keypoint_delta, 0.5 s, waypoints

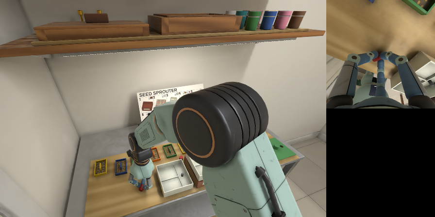R -89 631 351, -6 100 -6, 97 7 24, 9, tips 0 -15 146, 6 3 146, -13 8 146. Base. Head -16 34. Camera 662, 0 56 83, 100 0 0

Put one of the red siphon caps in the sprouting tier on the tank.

R501441500508501502490500498t500504498i496498498m504496497
